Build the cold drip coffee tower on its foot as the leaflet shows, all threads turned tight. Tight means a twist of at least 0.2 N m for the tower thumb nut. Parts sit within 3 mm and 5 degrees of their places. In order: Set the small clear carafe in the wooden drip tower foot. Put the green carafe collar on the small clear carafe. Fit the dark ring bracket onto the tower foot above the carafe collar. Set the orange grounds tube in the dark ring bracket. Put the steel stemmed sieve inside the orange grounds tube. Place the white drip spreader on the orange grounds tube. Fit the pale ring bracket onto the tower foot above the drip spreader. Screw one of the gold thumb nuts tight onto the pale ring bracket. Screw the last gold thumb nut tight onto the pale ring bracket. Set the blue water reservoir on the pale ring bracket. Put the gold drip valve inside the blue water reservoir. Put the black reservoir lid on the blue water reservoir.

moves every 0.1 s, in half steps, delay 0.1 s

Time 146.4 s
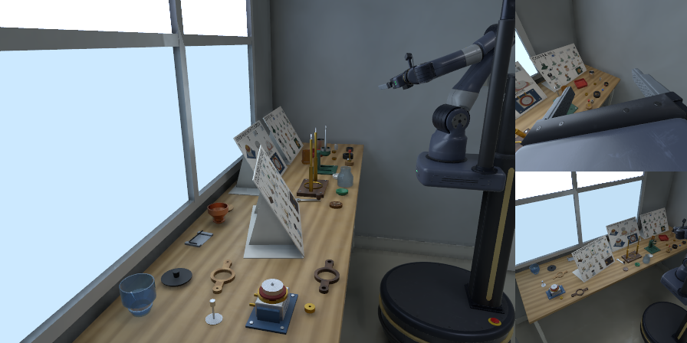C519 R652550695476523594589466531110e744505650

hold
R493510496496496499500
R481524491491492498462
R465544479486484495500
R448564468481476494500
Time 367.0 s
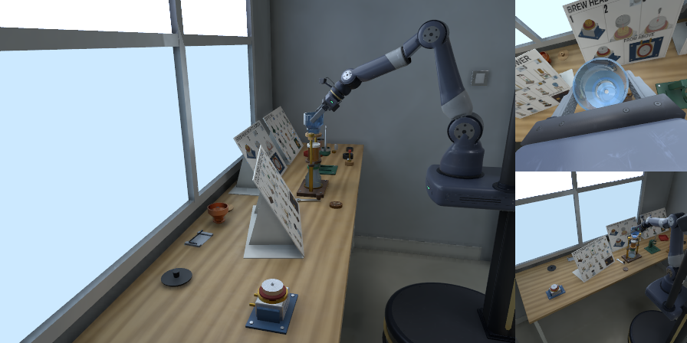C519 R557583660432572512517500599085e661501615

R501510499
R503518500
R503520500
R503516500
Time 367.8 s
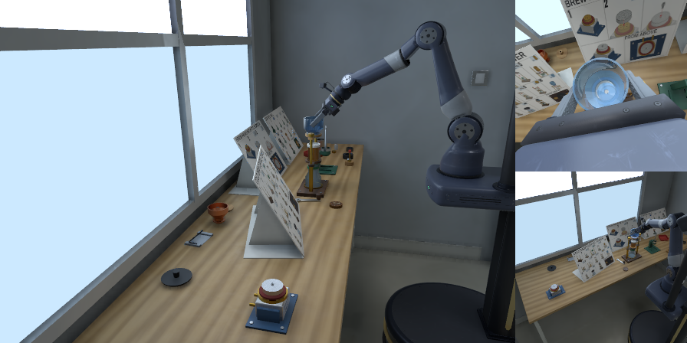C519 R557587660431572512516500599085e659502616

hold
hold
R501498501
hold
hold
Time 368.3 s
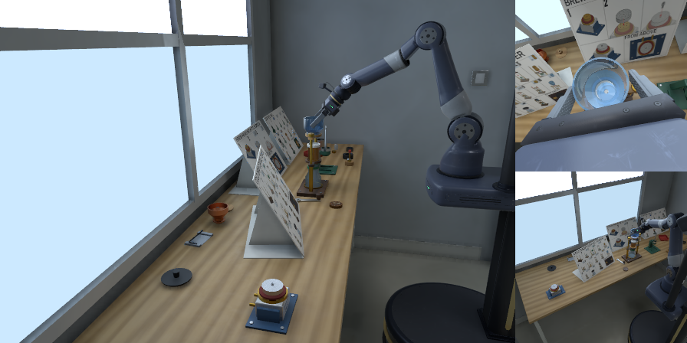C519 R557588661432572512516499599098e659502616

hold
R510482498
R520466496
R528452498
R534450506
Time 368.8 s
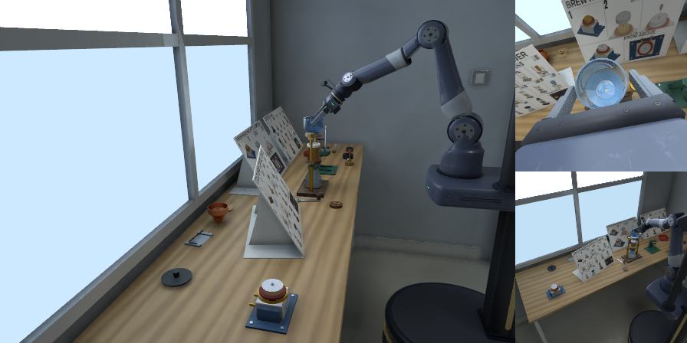C519 R559583660432572512516499599098e664500613

R548466537
R558486567499500499460
R563506585499502499460
R562520587499506499460
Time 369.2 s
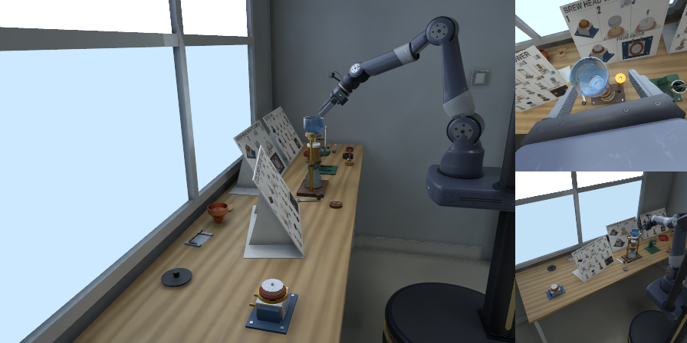C519 R570577670432572512516500599091e669499615

R562538584500510497460
R560550580500514497460
R557558577500516497500
R556558576500518494500
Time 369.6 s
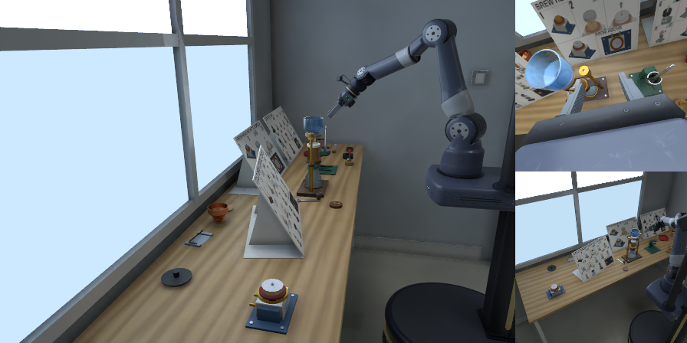C519 R581584686434573516523500597060e669500622

R557560577500518494500
R557560577498518496500
R555560573498516496500
R556560576500516494500
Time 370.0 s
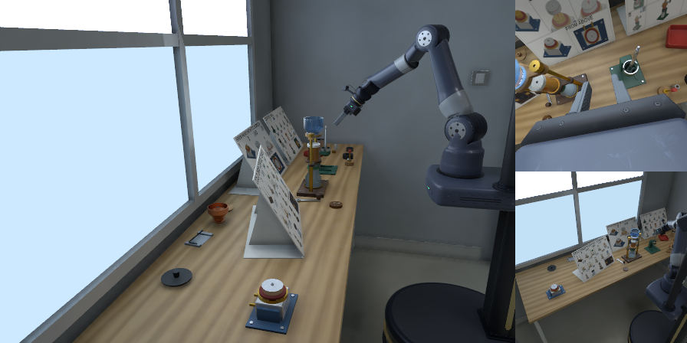C519 R594599705439576524537500593038e667506635

R556560576498516496500
R557558574498516496500
R557560574498518496500
R555558573500518497500
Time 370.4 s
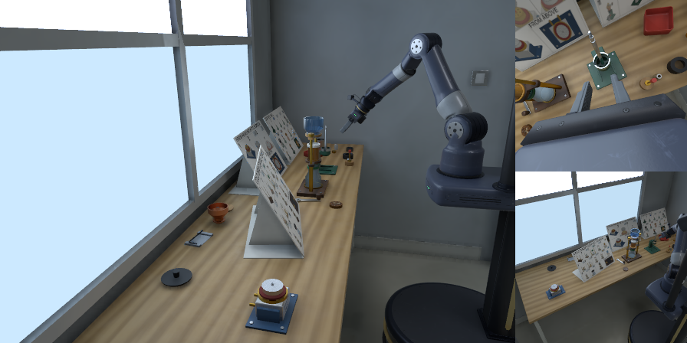C519 R605611720444578529546500589038e667512645

R557560574500518497500
R555558573498516496500
R549552565498514496500
R543544557500512497500
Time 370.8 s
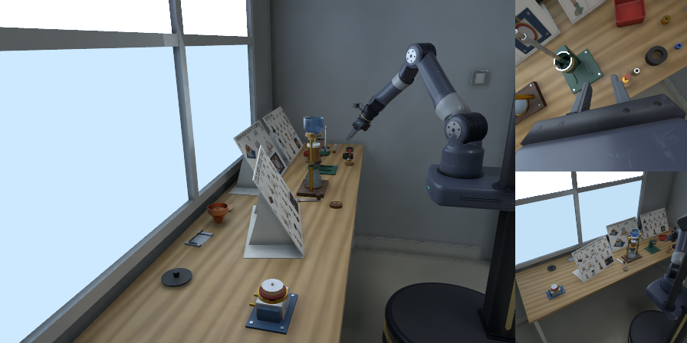C519 R617624737450580534557500582038e669522658

R532532542500510497500
R521520524500508497500
R510508509
R503500503
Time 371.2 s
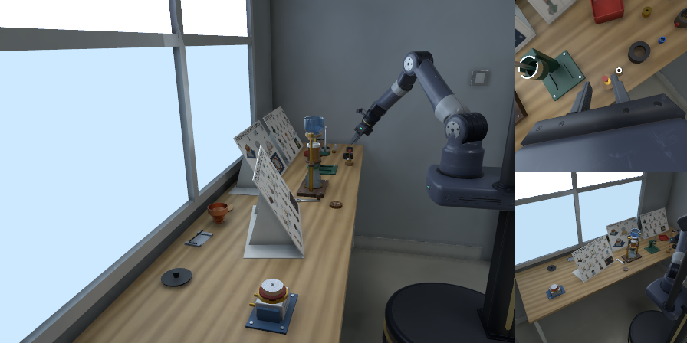C519 R624633747455581537563500578038e670529665

hold
hold
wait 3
R501498496
hold
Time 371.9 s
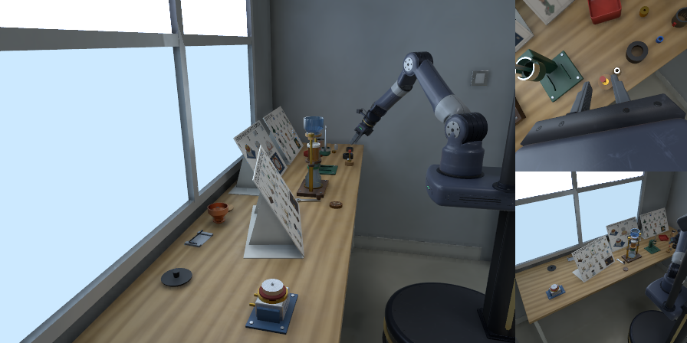C519 R624632747455581537563499577038e670529665

hold
hold
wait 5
R496510502
R491524508
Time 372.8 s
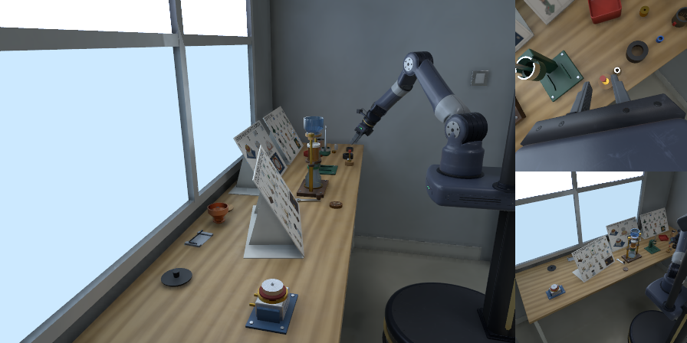C519 R624633747455581537563499577038e670530665

R486534509500500503500
R486538509
R489534509
R491528508
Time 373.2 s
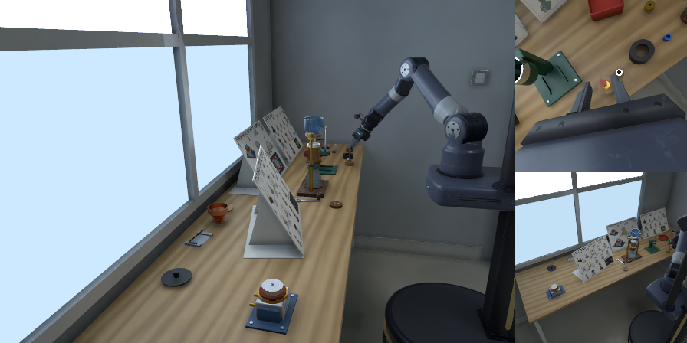C519 R621640749454581537563500578038e668534668

R492520506
R495516503
R497510500
hold
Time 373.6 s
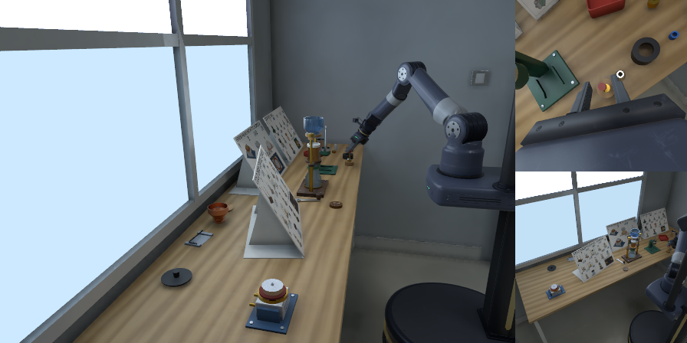C519 R619645751454581537563500577038e667540671

hold
hold
R501498499500500500462
hold
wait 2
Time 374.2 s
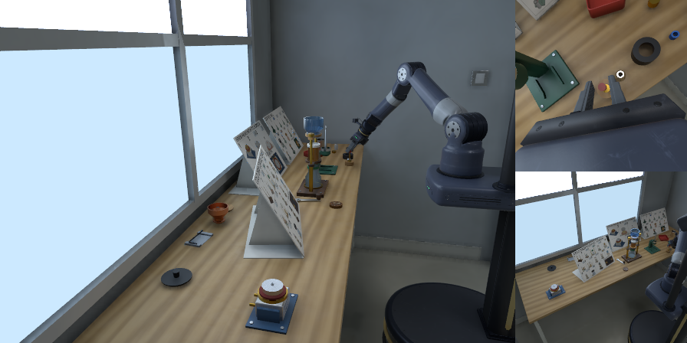C519 R619645751454581537563500577024e667540671

hold
hold
hold
hold
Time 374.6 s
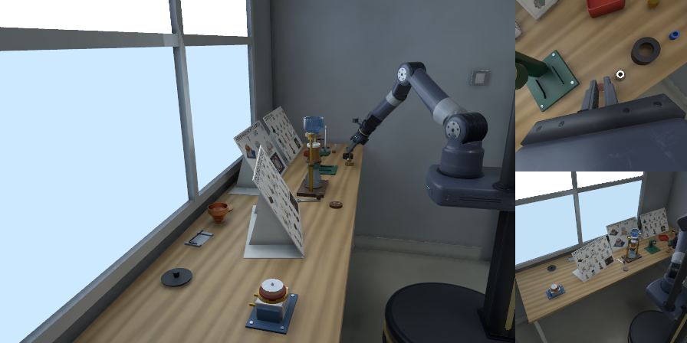C519 R619645751454581537563500577012e667539671

R500482497
R498464496
R490446484500496500500
R480434469500490500500
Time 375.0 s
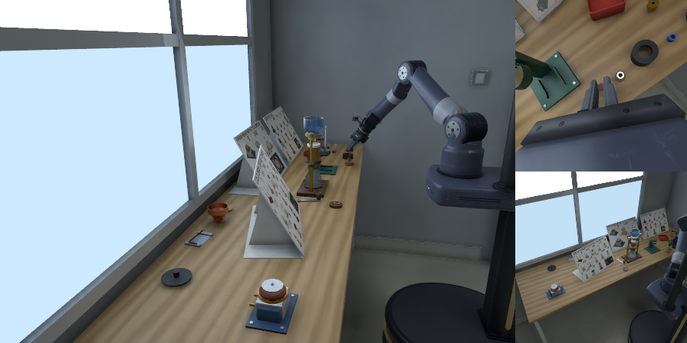C519 R619640750454581537563500578012e667535668

R466426451500484500500
R457426440500482500500
R452426434500480500500
R453426432500478500500
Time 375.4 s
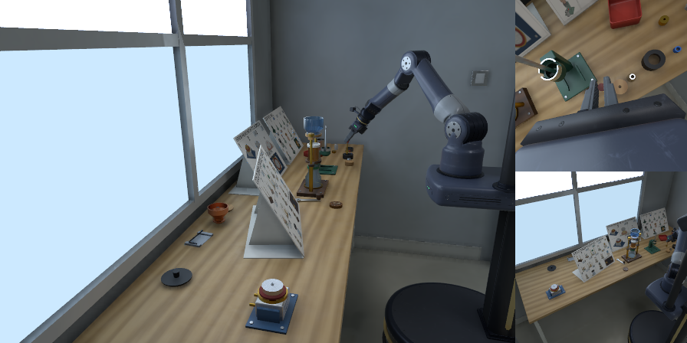C519 R612627741451581533555500584012e666526661

R455428433497478500500
R455426433497478500500
R455428436500480500500
R453426435500480500500
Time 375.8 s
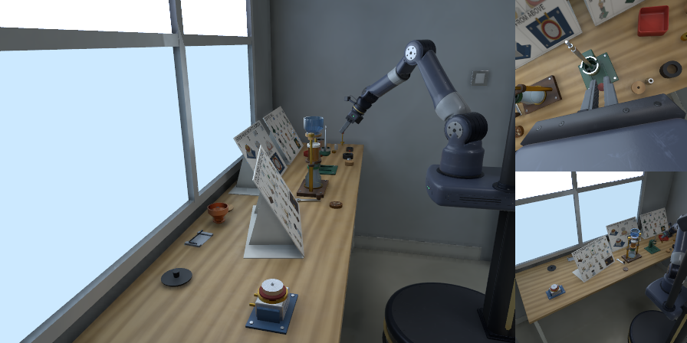C519 R602611726446581524541500591012e665516650

R455426433500478500500
R455426433499478501500
R453426435499480501500
R453426435500480500500
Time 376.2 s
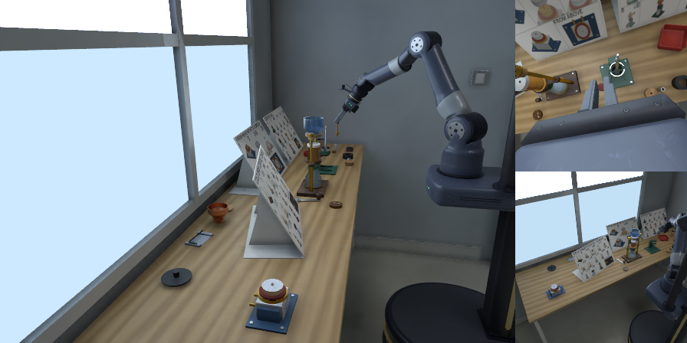C519 R593595712443581516526500597012e665509639

R455426433500478500500
R455428436499478501500
R455426436499480501500
R456428435500480500500
